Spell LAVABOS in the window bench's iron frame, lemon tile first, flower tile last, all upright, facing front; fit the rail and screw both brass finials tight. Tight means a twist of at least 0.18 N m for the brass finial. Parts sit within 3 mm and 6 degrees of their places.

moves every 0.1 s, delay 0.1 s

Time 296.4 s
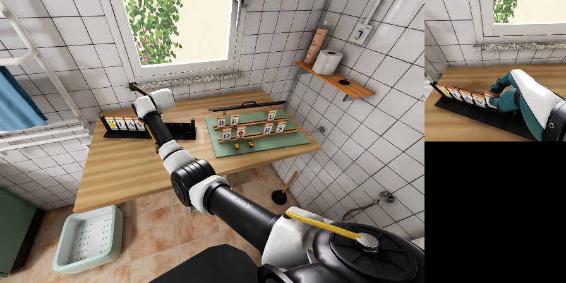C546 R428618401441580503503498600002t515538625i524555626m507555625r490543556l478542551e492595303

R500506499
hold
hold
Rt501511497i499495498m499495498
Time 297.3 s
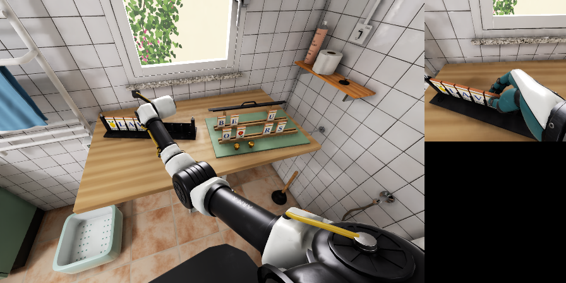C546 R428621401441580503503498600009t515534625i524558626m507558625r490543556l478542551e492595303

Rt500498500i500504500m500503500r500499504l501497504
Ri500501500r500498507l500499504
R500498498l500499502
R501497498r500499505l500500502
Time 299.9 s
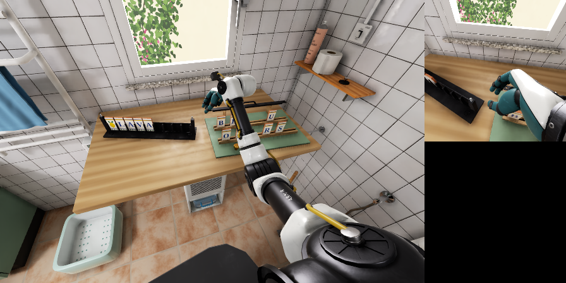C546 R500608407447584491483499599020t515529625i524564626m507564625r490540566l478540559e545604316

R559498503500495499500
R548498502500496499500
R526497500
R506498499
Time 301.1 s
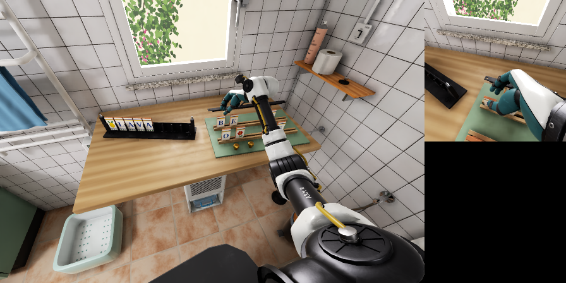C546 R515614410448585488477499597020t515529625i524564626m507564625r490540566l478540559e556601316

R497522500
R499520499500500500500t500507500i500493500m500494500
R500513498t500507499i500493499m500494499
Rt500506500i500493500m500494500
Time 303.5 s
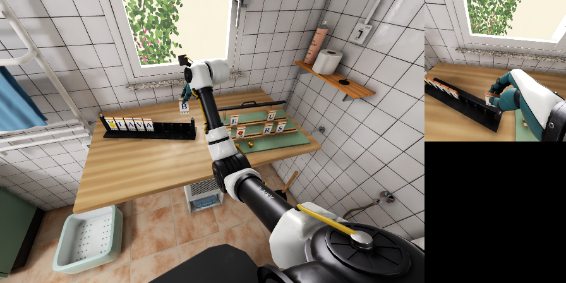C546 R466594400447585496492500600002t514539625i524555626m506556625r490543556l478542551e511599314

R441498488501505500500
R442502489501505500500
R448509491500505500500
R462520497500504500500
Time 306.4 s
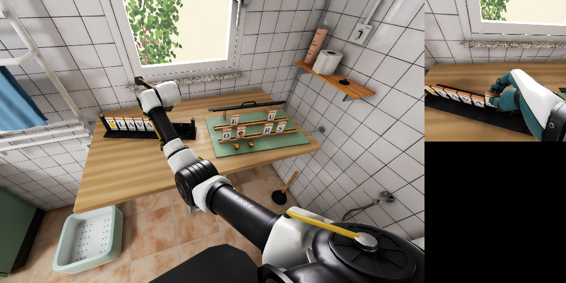C546 R439616401448586503509502600002t514539625i524555626m506556625r490543556l478542551e494596304

R500518498
R500506499
hold
hold
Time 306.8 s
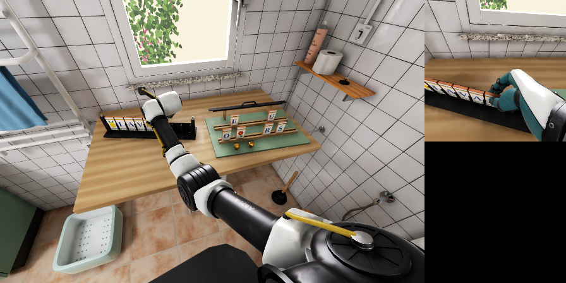C546 R439621401448585503509502600002t514538625i524555626m506556625r490543556l478542551e495598303

R500499499t502511496i498495498m500494497
Rt501504499i499498499m500498499
R500498499t500499500i500501500m500501500
Rt500497500i501503500m500503500
Rt500495500i500505500m500505500
Rt500495499i500505500m500505500r500498504l501498502
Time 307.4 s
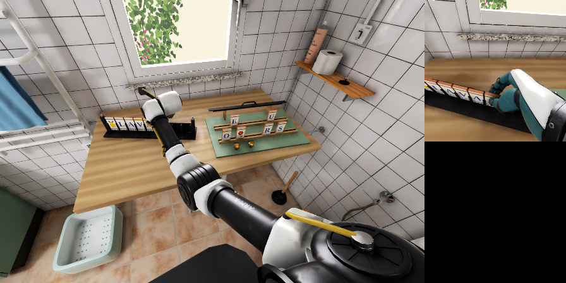C546 R439621401448586503509502600009t515535625i524558625m507559625r490543556l478542551e495598303

Rt500497499m500502500r500499503l501497503
Rt500499500r500498507l501498505
R500487498t500497500i500504500m500502500r500499504
R502468498l500500503
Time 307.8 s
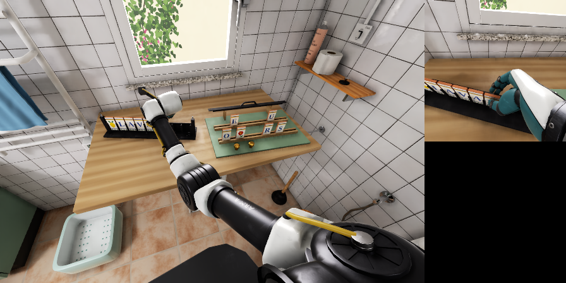C546 R439620401448586503509502600016t515531624i524562625m507562625r490541562l479539556e495598303

R513458496500498500500r500500502
R531467492500496500500l500500502
R547483490500495500500r500500502
R553493489500494500500r500500502l501500502
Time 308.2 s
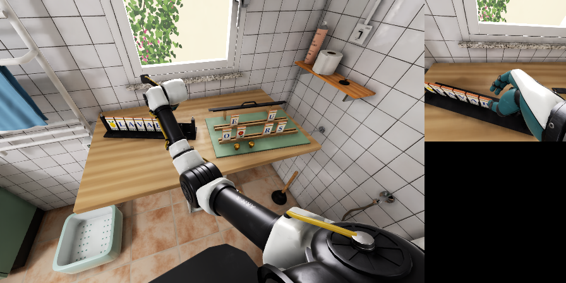C546 R449608399448585501506502600020t514529624i524565625m507564625r490541564l478539558e499600305

R555497489500494500500
R555499488500494500500r500499501
R555499488500494500500
R555498488500493500500
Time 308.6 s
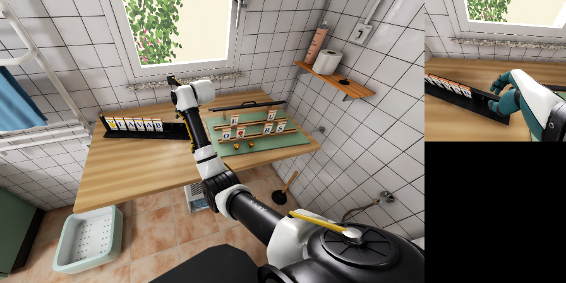C546 R470608395448585498498501600020t514529624i524565625m507564625r490540566l479539560e515609306

R555498489500493500500
R554498489500494500500
R555498489500494500500
R555498488500494501500
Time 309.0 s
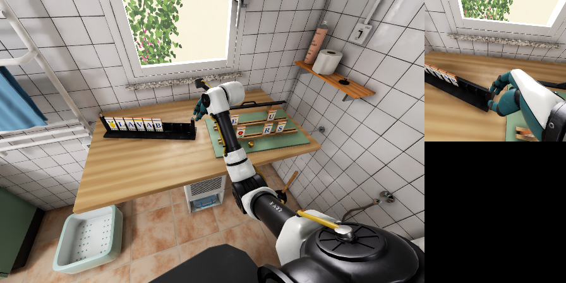C546 R491608392448585494490501600020t514529624i524565625m507564625r490540566l479539560e538614307

R555498489500494501500
R555498489500494500500
R554498489500494500500
R555498488501494500500
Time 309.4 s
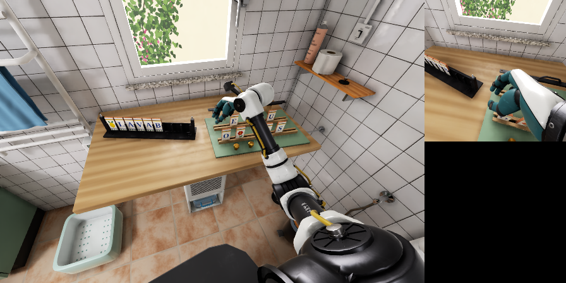C546 R512608388449585490482501598020t514529624i524565625m507564625r490540566l479539560e570608305

R543497490500495501500
R523497494
hold
hold
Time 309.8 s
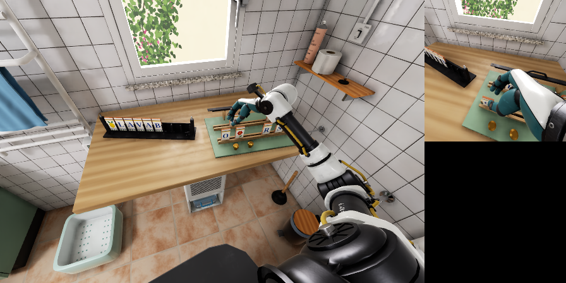C546 R523608386448585488478500598020t514529624i524565625m507564625r490540566l479539560e589598301

hold
hold
hold
hold
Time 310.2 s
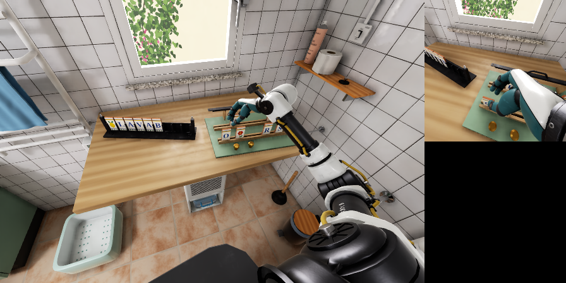C546 R523608386448585488478501598020t514529624i524565625m507564625r490540566l479539560e589598301

R500499499
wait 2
R492509501
R486520504
R486526504
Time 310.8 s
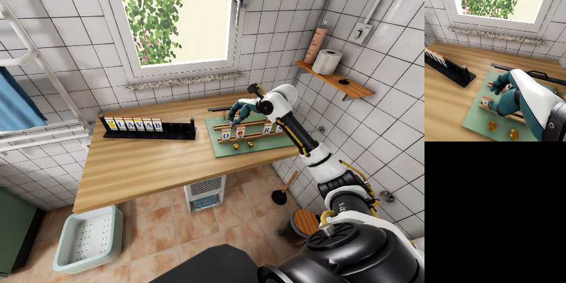C546 R522610386448585488478500598020t514529624i524565625m507564625r490540566l479539560e584602301

R492524502t501504500i500494500m500495500
R497522500
R499520499t500504500i499494500m500495500
R499512498t500504500i499494500m500495500
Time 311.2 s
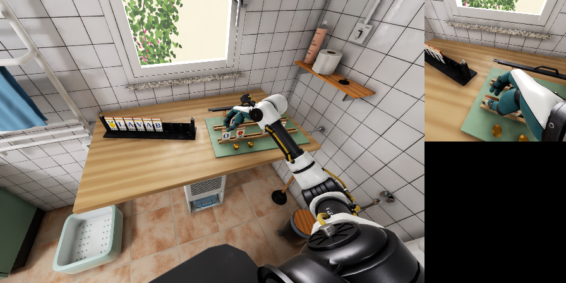C546 R519620388449585488478501598012t515533624i524560626m507560625r490540566l479539560e580608299

R499505498i500494500m500495500
R499499499t500504500i500494500m500495500
Rt500499500i500495499m500494499
Rt501505498i499497498m499498498
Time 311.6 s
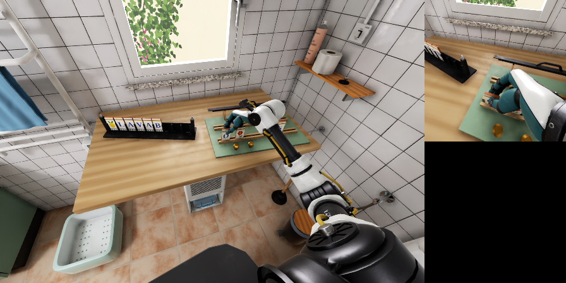C546 R519623387448585488478501598005t515535625i524554626m507555626r490540566l479539560e580608299

Rt501512496i499496498m499497498r500500497l500500498
Rt502517494i499496498m499497497l501500497
Ri499494498m500495498r500500497
Rt502513496i498493497m500494497r500500497l501501497
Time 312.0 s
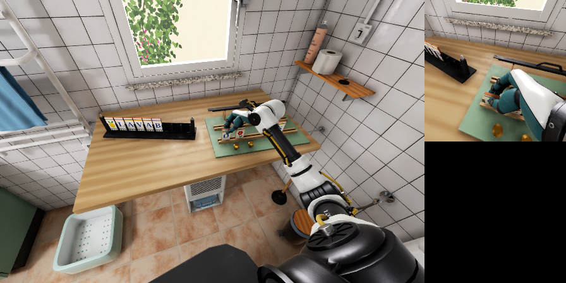C546 R519623387449585488478501598002t515537624i524554625m506555625r490540563l479539557e580608299

hold
R499497498r500500497l500500498
Rr500501497l500500498
hold
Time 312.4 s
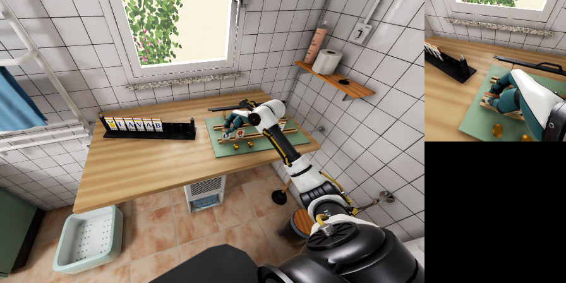C546 R519622387448585488478501598002t515537624i524553625m507554625r490540560l479539554e580608299

Rr500501498l500501498
hold
R499487499r500501498l500501498
R499466499
R499447499
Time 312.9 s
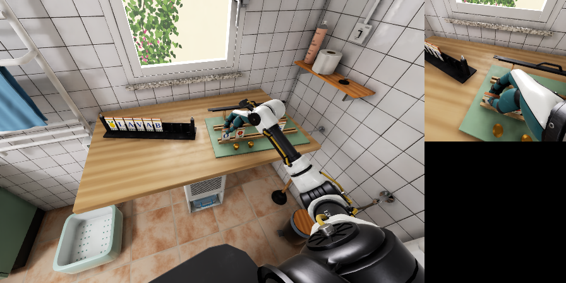C546 R519620387448585488478501598002t515537624i524553625m507554625r490541557l478541552e580607300

R499441499r499501499l500501499
R491446500500501500500
R478453501500502500500
R462468503500503500500
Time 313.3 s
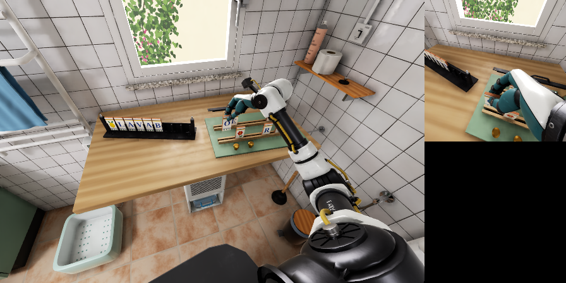C546 R517600388448585489479500598002t515537624i524553625m507554625r490542556l478542551e576602308

R450483505500504500500
R443494506500505500500
R442498506500505500500
R442498505501505500500
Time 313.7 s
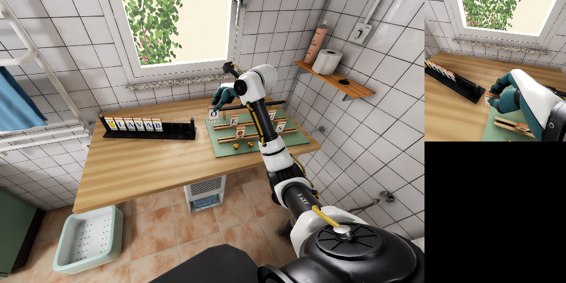C546 R499594390447585491484501599002t515537624i524553625m507554625r489542556l478542550e545607313

R443499505501506499500
R443499505500506499500
R443499506500506499500
R443498506501505500500
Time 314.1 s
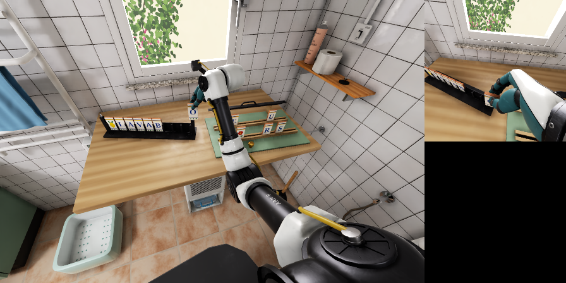C546 R478594392448585495491501600002t515537624i524553625m507554625r489542556l478542550e518605311

R443498506501505500500
R447503506501505500500
R453511508501505500500
R468521509501504500500
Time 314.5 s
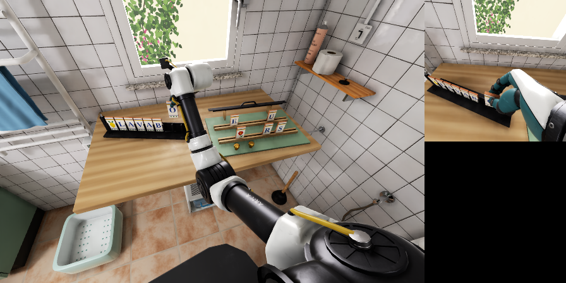C546 R457595395448585498498500600002t515537624i524553625m507554625r489542556l478542550e501599307

R485529510
R498528508
R502517504
R501503501
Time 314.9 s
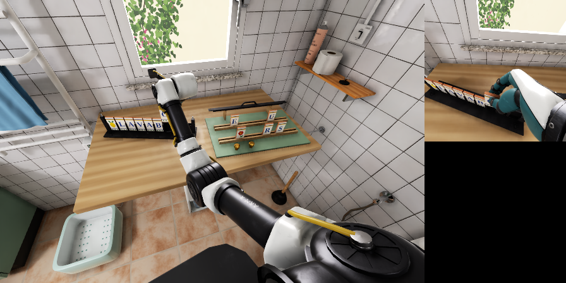C546 R451605399448585500500500600002t515537624i524553625m507554625r489542556l478542550e501600306

hold
hold
hold
R499500500500501500500
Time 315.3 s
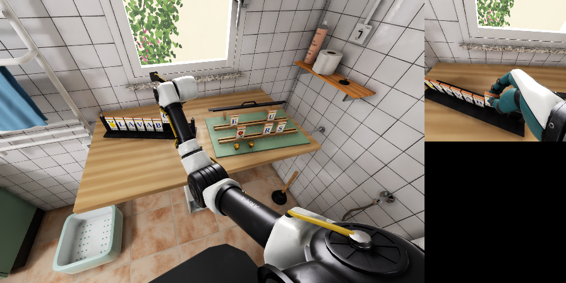C546 R451606399447585500500500600002t515537624i524553625m507554625r489542556l478542550e501600306

R499502501500502500500
R498503501500503500500
R498503501500503500500
R498503501500503500500
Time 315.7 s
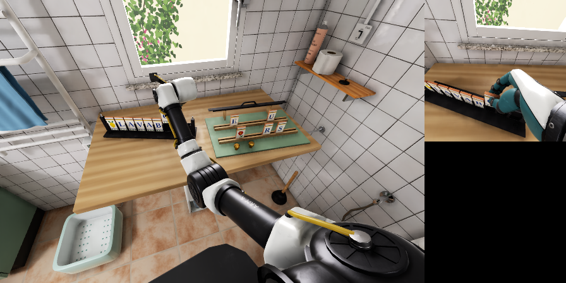C546 R451607400447585502504500600002t515537624i524553625m507554625r489542556l478542550e500600306

R498503502
R499503501
R500503501
R500504500
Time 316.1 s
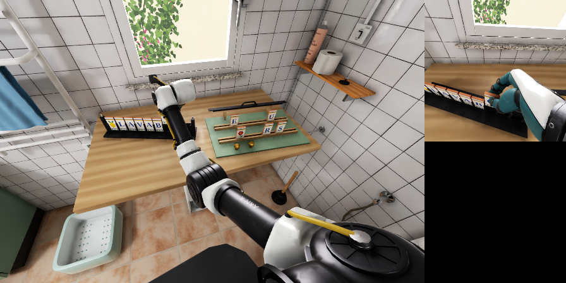C546 R450609401447585503505500600002t515537624i524554625m507554625r489542556l478542550e500600306

R500504499
hold
hold
hold
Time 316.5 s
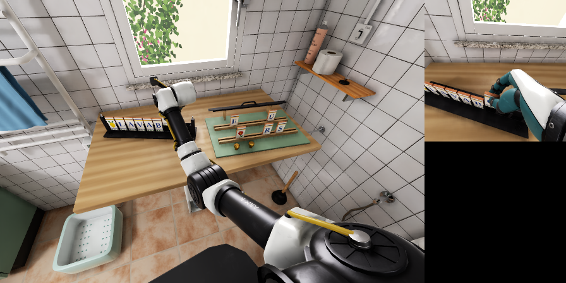C546 R450611401447585503505500600002t515537624i524554625m507554625r489542556l478542550e501601305

R499514498
R499528498
R500531498
R500518499
R500506499
